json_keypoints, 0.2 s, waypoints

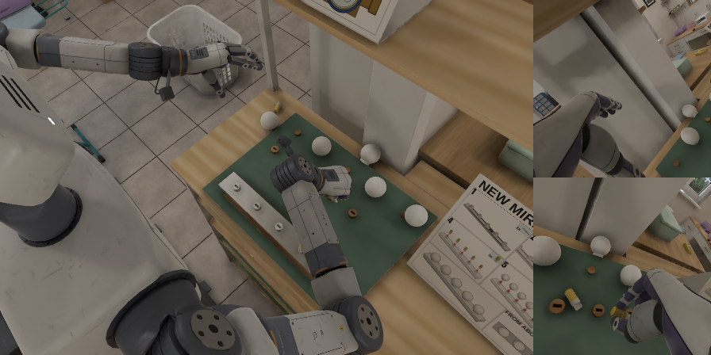R 523 -31 87, 2 5 -100, 92 -38 0, 2, tips 15 35 124, 16 59 125, 7 45 63, -10 43 56, -22 42 51. L 505 258 304, 45 -23 -86, -77 38 -51, 96, tips 15 12 123, 21 -106 124, 4 -106 125, -13 -107 122, -28 -104 102. Base. Camera 135 -373 1022, 27 45 -85, 74 -67 -12
{"right": {"points": [520.1, -37.7, 207.1, 512.7, -26.8, 87.3, 533.4, -35.4, 87.3], "thumb": [14.9, 34.6, 124.1], "index": [15.9, 59.1, 125.3], "middle": [6.9, 44.9, 63.0], "ring": [-9.7, 42.6, 56.0], "little": [-22.0, 41.6, 50.9]}, "left": {"points": [450.9, 285.4, 407.3, 460.4, 280.3, 274.4, 549.9, 235.7, 333.2], "thumb": [15.0, 12.0, 123.1], "index": [21.1, -105.7, 124.2], "middle": [4.0, -106.2, 125.3], "ring": [-12.5, -106.9, 121.5], "little": [-28.1, -104.4, 102.2]}, "base": [0.0, 0.0, 0.000]}

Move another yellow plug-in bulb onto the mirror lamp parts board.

{"right": {"points": [488.4, -8.3, 187.1, 481.8, 2.4, 67.3, 500.6, -4.4, 67.3], "thumb": [15.9, 46.5, 120.0], "index": [17.8, 47.2, 121.1], "middle": [6.9, 45.0, 63.0], "ring": [-9.8, 42.4, 56.1], "little": [-21.5, 41.8, 51.6]}, "left": {"points": [450.9, 285.3, 407.3, 460.5, 280.2, 274.5, 550.0, 235.6, 333.3]}, "base": [0.0, 0.1, 0.000]}
